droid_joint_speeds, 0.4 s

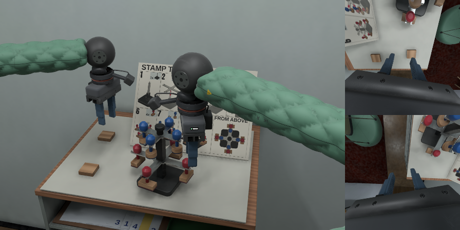R joints 95 47 -82 123 -81 98 -39, 626 -146 232, 1 0 -100, 91 42 0, 43. L joints 99 44 -94 103 97 -91 -37, 783 185 190, 1 0 -100, -100 9 -1, 43. Torso joints 591. Camera -49 -377 726, 81 33 -48, 37 -93 -1

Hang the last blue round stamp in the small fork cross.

[-0.01, 0.02, 0.00, 0.02, 0.00, 0.00, 0.00, 0.61, 0.00, 0.00, 0.00, 0.00, 0.00, 0.00, 0.00, 0.61, 0.000]
